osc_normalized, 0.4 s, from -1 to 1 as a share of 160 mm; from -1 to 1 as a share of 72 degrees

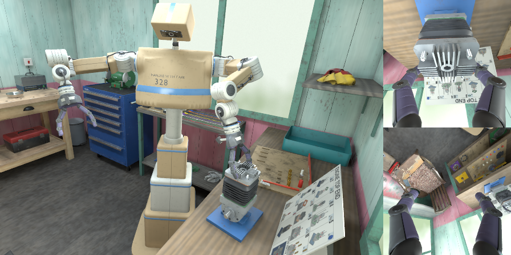R 404 -373 1152, 30 33 -89, -36 91 22, 120, tips 0 -68 146, 0 68 147. L 532 314 1078, 27 33 -90, -78 63 0, 97, tips 0 58 146, 0 -56 147. Base. Camera 1266 108 1519, -93 0 -36, -2 100 6

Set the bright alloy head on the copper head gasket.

[0.000, 0.000, 0.000, 0.000, 0.000, 0.000, -0.90, 0.000, 0.000, 0.000, 0.000, 0.000, 0.000, 0.003, -0.002, -0.007, 0.000, 0.000, 0.000, -0.70, 0.000, 0.205, 0.003, 0.000, -0.282, 0.025, 0.000, 0.000, 0.000]
